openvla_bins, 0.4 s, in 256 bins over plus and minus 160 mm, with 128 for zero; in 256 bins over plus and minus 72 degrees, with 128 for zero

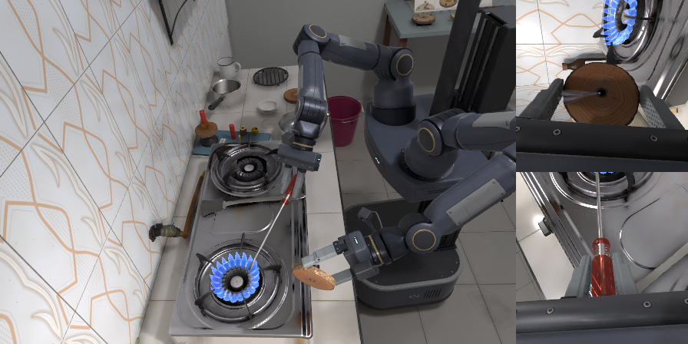R 87 53 1002, -23 96 16, -85 -28 44, 25. L 126 216 781, -88 42 21, 45 63 63, 92. Base. Camera 932, -11 -72 -69

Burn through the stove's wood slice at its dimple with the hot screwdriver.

128 128 128 128 128 128 0 128 128 128 128 128 128 190 128 128 128
